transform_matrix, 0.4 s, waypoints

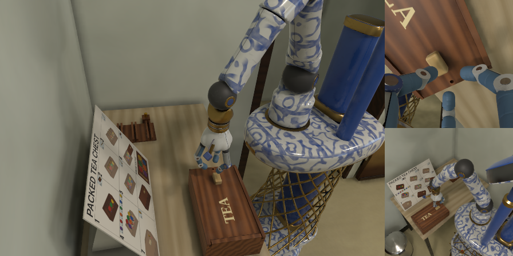R 399 88 141, -1 -2 -100, 30 -95 1, 35, tips 0 -25 147, 22 13 146, -22 13 147. Base. Camera 731 631 759, -34 -72 -60, -92 39 5
matrix: 0.953 0.304 -0.008 0.399 0.304 -0.953 -0.015 0.088 -0.012 0.012 -1.000 0.141; gripper: 0.035; thumb: 0.000 -0.025 0.147; index: 0.022 0.013 0.146; middle: -0.022 0.013 0.147
base: 0.000 0.000 0.000

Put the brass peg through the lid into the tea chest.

matrix: 0.933 0.360 -0.007 0.418 0.360 -0.933 -0.013 -0.012 -0.012 0.010 -1.000 0.137; gripper: 0.015; thumb: 0.000 -0.019 0.144; index: 0.015 0.008 0.143; middle: -0.015 0.008 0.143
